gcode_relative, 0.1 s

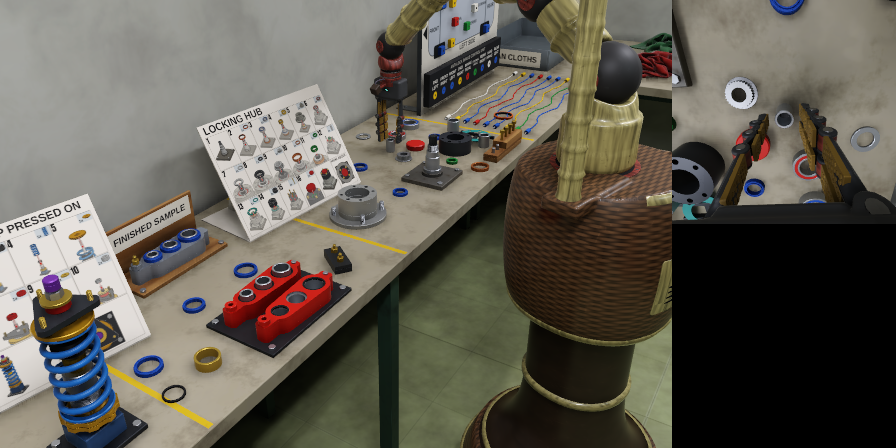R 775 -111 54, -1 2 -100, 97 25 -1, 43. Base. Camera -621 1229 799, 69 -54 -48, -64 -77 -5

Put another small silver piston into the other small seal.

G91 G1 X-0.2 Y-0.7 Z-0.6
